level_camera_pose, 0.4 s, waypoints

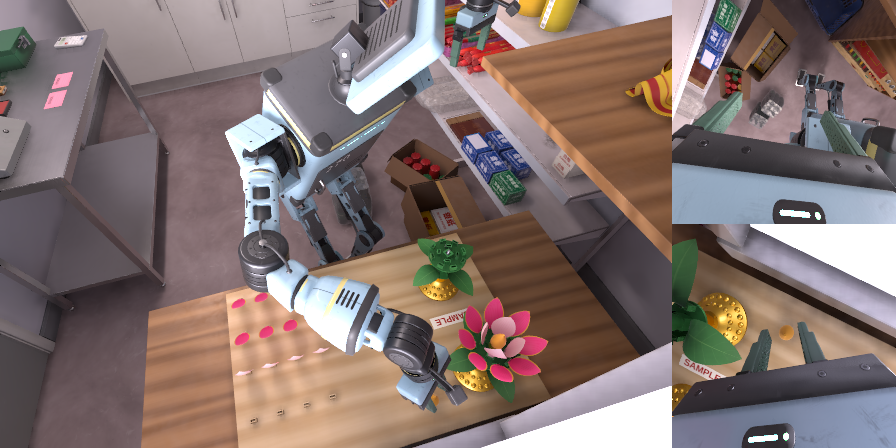R 147 804 146, 33 91 -24, -60 0 -80, 38. L 331 549 975, 0 100 0, -76 0 -65, 110. Base. Camera 890, -6 81 59, 100 7 0
R537701287533591476440500420038 L583637494500600500424500435110 B500500500

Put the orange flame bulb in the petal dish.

R537712286533591476440500420038
